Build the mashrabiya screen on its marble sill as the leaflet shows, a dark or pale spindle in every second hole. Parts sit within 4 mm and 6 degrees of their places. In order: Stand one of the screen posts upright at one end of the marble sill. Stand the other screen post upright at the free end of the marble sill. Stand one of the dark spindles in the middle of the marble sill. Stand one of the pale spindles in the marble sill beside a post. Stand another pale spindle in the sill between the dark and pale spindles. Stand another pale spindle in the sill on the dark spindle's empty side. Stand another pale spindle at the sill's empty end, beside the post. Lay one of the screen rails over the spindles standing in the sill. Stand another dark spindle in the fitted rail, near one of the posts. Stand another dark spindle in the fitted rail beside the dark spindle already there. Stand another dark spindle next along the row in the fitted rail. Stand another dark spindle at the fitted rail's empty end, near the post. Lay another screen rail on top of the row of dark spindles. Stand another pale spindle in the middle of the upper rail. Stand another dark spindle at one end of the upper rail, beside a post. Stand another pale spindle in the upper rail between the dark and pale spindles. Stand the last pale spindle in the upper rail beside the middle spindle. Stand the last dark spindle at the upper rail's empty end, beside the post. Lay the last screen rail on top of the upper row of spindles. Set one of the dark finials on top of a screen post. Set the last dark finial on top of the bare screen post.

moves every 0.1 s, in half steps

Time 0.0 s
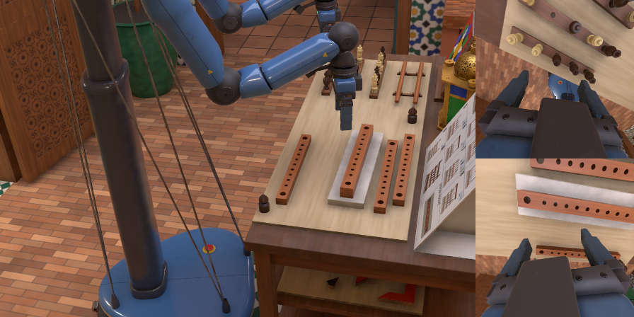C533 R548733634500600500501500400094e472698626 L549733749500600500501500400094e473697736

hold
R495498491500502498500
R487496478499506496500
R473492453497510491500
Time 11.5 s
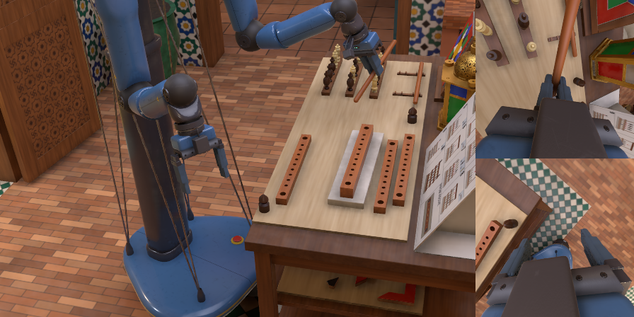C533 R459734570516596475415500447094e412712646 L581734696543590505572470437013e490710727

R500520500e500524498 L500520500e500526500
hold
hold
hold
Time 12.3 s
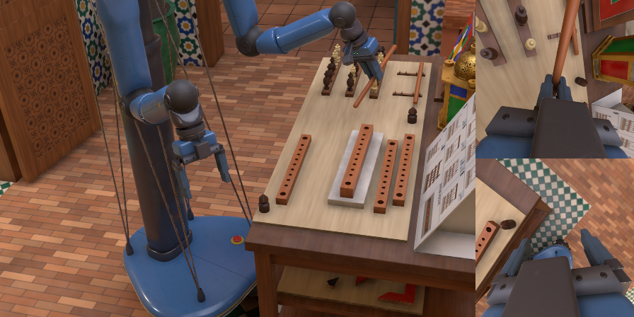C533 R459737570516596475415500447094e412716646 L580736694545589505569468435013e489713727

L483484443505516481500
L478478424506520475500
L477476415508522473500
L477476415508524473500
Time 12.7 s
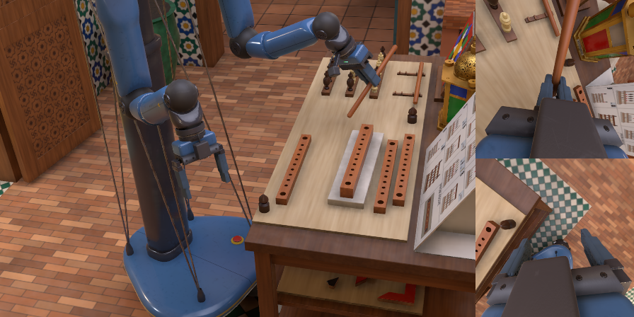C533 R459737570516596475415500447094e412716646 L576732677561579502552461424013e485714726

L479476418508524473500
L478476420506524473500
L478478420506524473500
L478478420508524473500
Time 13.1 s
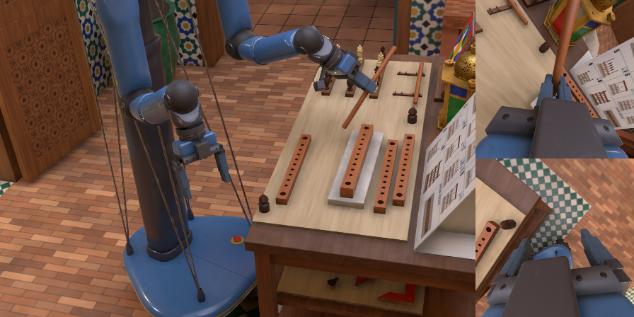C533 R459737570516596475415500447094e412716646 L571727659576565493529458414013e482714724

L478476420508524473500
L478476422508524475500
L476476421508524475500
L476476421506524473500
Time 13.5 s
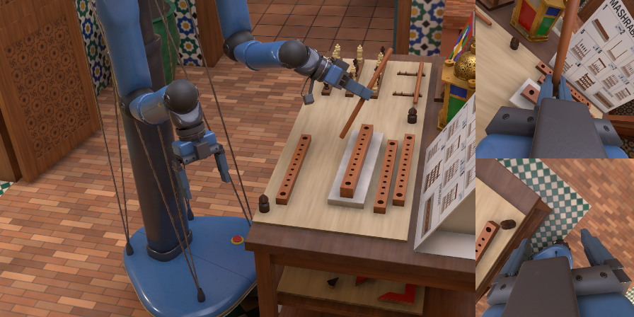C533 R459737570516596475415500447094e412716646 L566722641585549483504461408013e481714720

L476478421506524473500
L476478421508524473500
L476476421508524473500
L474476421508524473500
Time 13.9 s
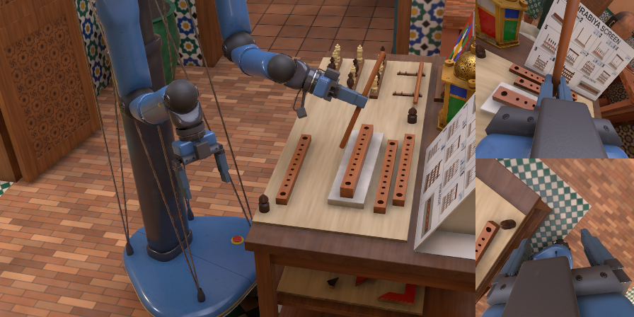C533 R459737570516596475415500447094e412716646 L561717624590532469480468407013e480713716

L474476419508524473500
L472476419508524473500
L471476416508524473500
L471476416508524473500
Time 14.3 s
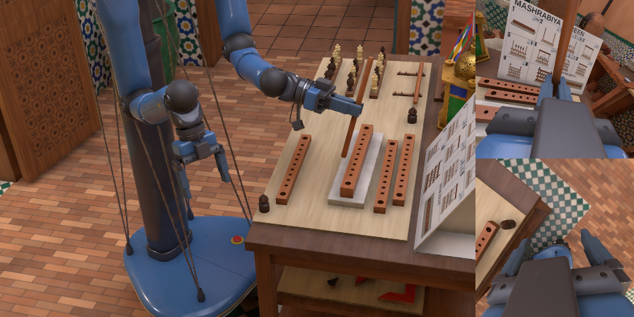C533 R459737570516596475415500447094e412716646 L554711605588516455458481411013e480711709

L471476414508524473500
L469478414506524475500
L469490416506524477500
L471504425508520477500
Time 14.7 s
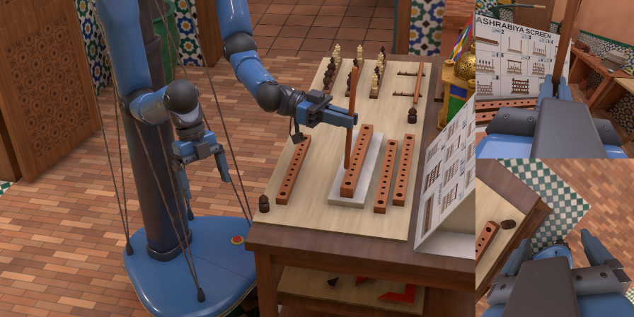C533 R459737570516596475415500447094e412716646 L548708586581503441441496419013e481707700

L482520450504514485500
L491528478503508494500
L499518496
L500504500500500500500
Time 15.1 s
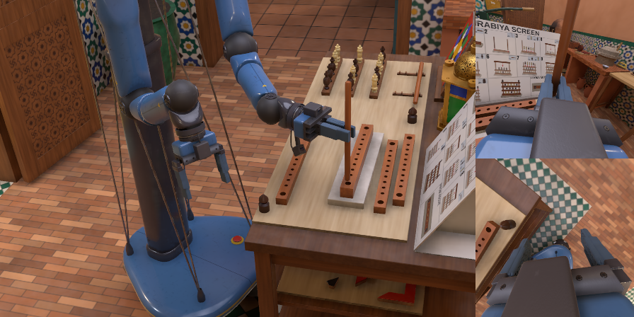C533 R459737570516596475415500447094e412716646 L546712581577500437437500423013e482705696

hold
L500500502
L500502502
L502508500
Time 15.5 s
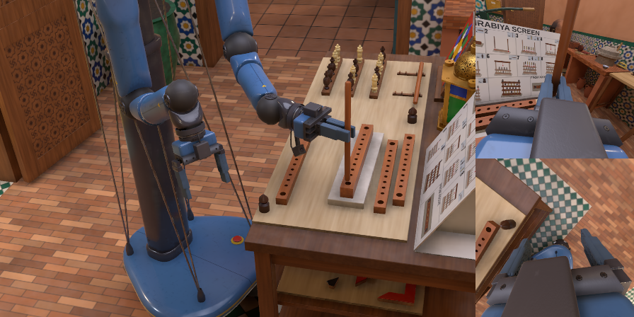C533 R459737570516596475415500447094e412716646 L546713581578500437437500422013e482705696

L504514501
L502516500
L500518500
L500522500
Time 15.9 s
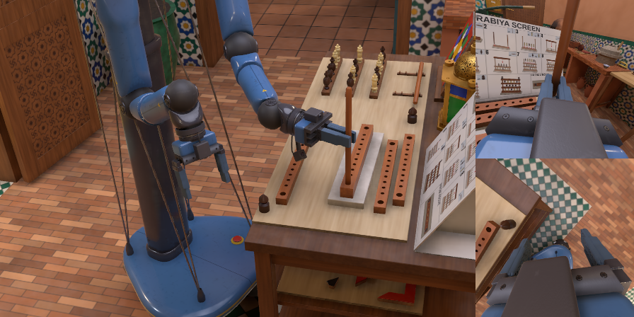C533 R459737570516596475415500447094e412716646 L546717581578500437437500422013e482705695

L500528500
L500528500
L500522500
L500512500
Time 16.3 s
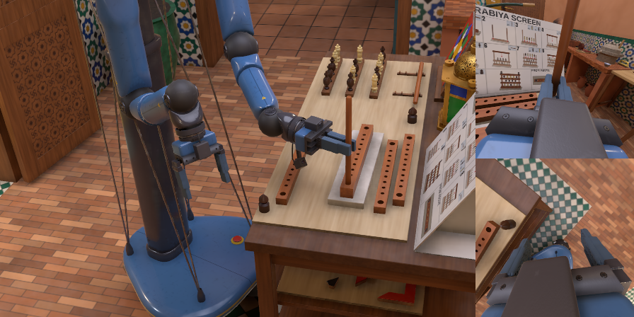C533 R459737570516596475415500447094e412716646 L547722581578500437437500422013e482704694

hold
hold
L498502500500500500515
hold
hold
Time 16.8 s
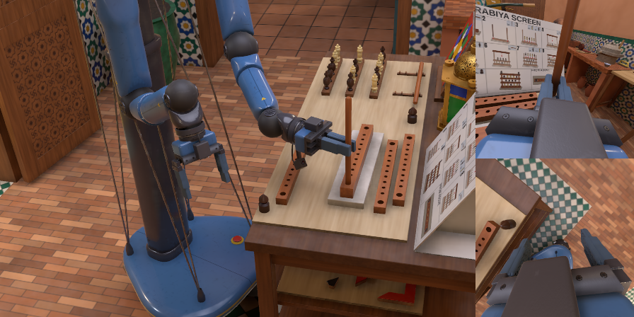C533 R459737570516596475415500447094e412716646 L546722581578499437437500422013e482704694

L500502500
hold
hold
L497498504
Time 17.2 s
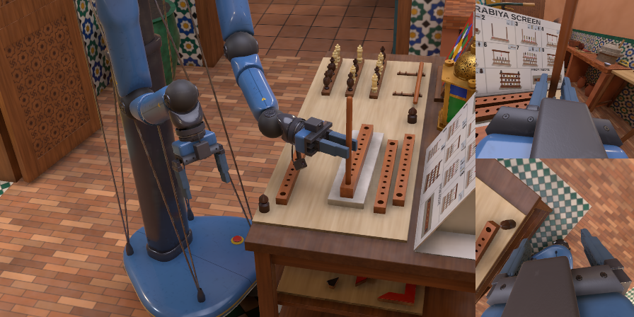C533 R459737570516596475415500447094e412716646 L546723581578500437437500422028e482704694

L488492512
L474488522
L463482543504498501500
L462480563508494499503
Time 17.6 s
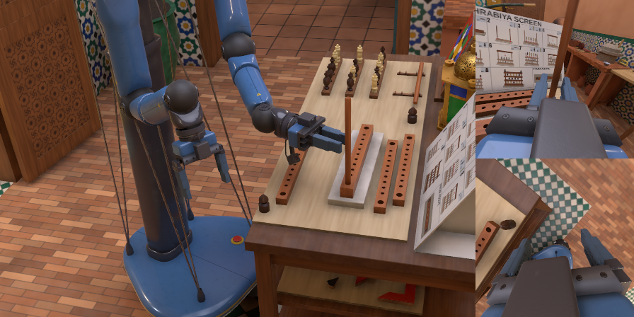C533 R459737570516596475415500447094e412716646 L541721587578501437437501422028e479708701

L486488573517488497500
L520500576525484496500
L543510574531482497500
L552514571533482497500
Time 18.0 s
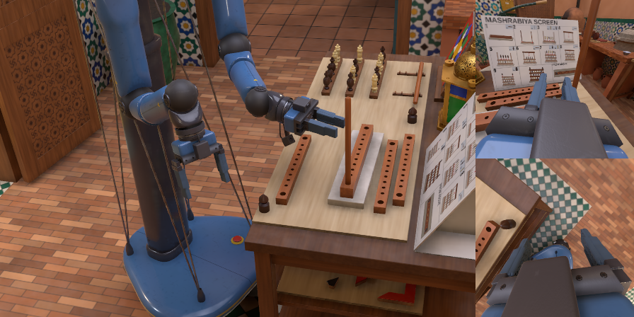C533 R459737570516596475415500447094e412716646 L543720603584509447446516417031e477712712

L552514569535482497500
L550514569535484499500
L548514568534484503500
L548512570534486505500
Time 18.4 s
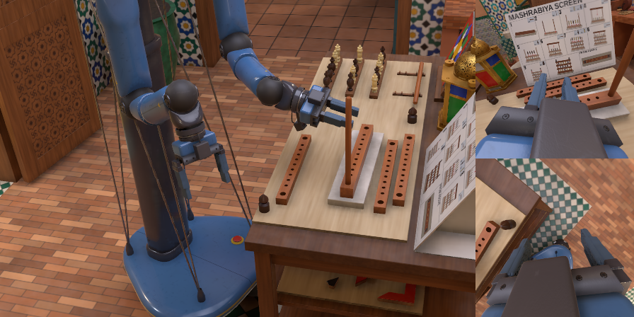C533 R459737570516596475415500447094e412716646 L555723618590522461456538419031e478713717

L548514570536488506500
L548514570535490508500
L548514568535490510500
L548514568535492512500
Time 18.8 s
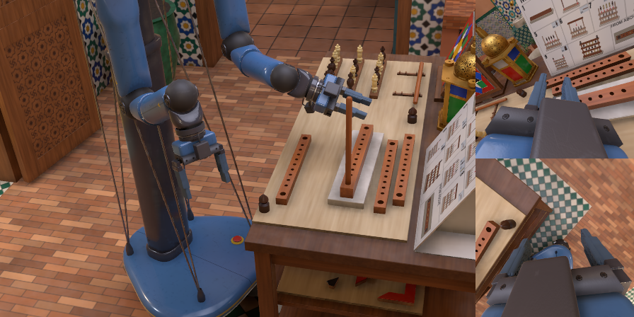C533 R459737570516596475415500447094e412716646 L565727634590535476459556428031e479714720

L546514568534494514500
L546514570534496516500
L546514570532498517500
L546514570531500519500
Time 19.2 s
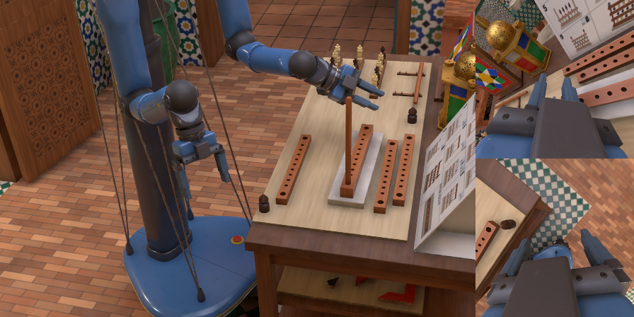C533 R459737570516596475415500447094e412716646 L575730649586550490453567443031e482714721

L546514570531502521500
L546514570529504521500
L546514570529506523500
L546514570526508524500
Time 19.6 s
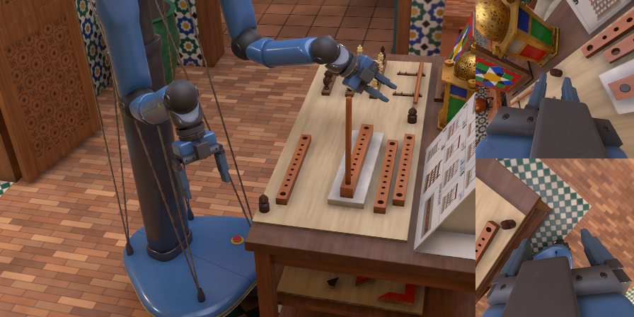C533 R459737570516596475415500447094e412716646 L586733665576565500440570460031e487713721

L544514568525512524500
L542514567524514526500
L542512565520516527500
L543512563518516527500
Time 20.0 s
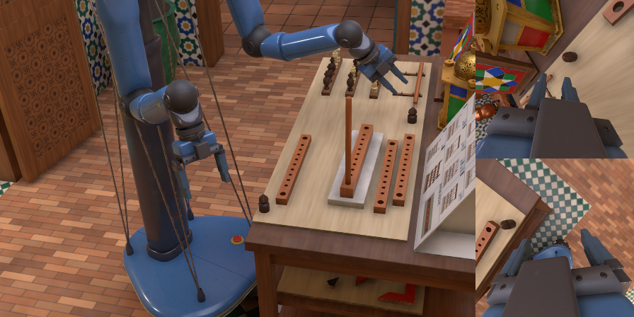C533 R459737570516596475415500447094e412716646 L595736679562579505424561479031e496711720

L541512563516518527500
L537512561514520528500
L535512558509520530500
L534510554507520530500
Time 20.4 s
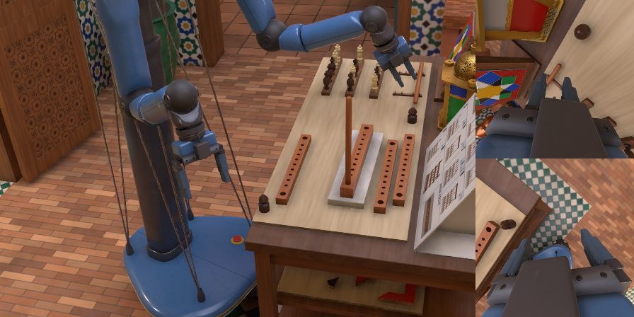C533 R459737570516596475415500447094e412716646 L604739693544590506410544497031e507707721

L532510552505522529500
L531510549504522529500
L527508545502522529500
L525508545501522531500
